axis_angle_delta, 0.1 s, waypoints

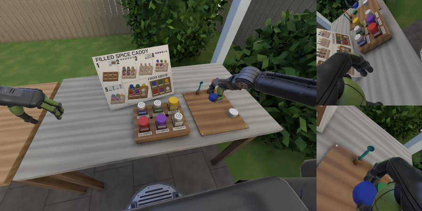R 494 -398 102, 0 0 -100, 99 -11 0, 43, tips 15 17 124, 24 74 126, 6 75 125, -10 41 58, -21 40 53. L 412 332 211, -1 0 -100, -17 99 0, 61, tips 15 -9 125, 24 -85 126, 6 -85 125, -10 -40 66, -21 -39 60. Base. Head -11 50. Camera 98 -15 570, 63 -12 -77, -19 -98 0

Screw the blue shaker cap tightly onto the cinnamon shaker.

right position: 0.2 6.1 1.4; rotation: 0.02 0.00 1.00 22.6; gripper: 2.8; thumb: 0.1 0.8 -0.1; index: -0.1 -0.5 -0.1; middle: 0.0 -0.4 -0.1; ring: -0.1 0.1 -0.2; little: 0.0 0.1 -0.2
left position: 0.0 0.0 0.0; rotation: 0.14 -0.63 -0.77 0.2; gripper: 6.2; thumb: 0.0 0.0 0.0; index: -0.1 -0.1 0.0; middle: 0.0 -0.1 0.0; ring: 0.0 0.0 -0.1; little: 0.0 0.0 0.0
base: 0.0 0.0 0.0
head: 0.2 0.0
